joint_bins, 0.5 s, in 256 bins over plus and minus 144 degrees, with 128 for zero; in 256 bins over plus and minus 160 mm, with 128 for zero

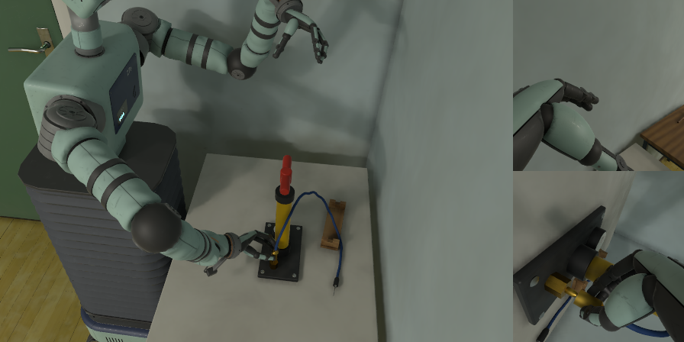R joints 76 54 -126 104 -36 -58 86, 500 -193 807, 88 -11 -46, 10 99 -3, 12, tips 12 26 104, 17 49 105, 3 51 105. L joints 76 13 1 95 91 -109 88, 522 -23 1300, -13 -80 -59, -94 28 -18, 81, tips 13 10 103, 18 -89 104, 3 -90 105. Torso joints 270. Base. Camera 555 -919 1799, -10 72 -69, 99 14 0

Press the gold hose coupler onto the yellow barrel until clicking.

126 127 129 126 126 128 130 0 127 123 130 128 131 130 128 129 128 128 128 128 128 128 128 128 255 128 128 128 128 128 128 128 128 128 129 128 128 128
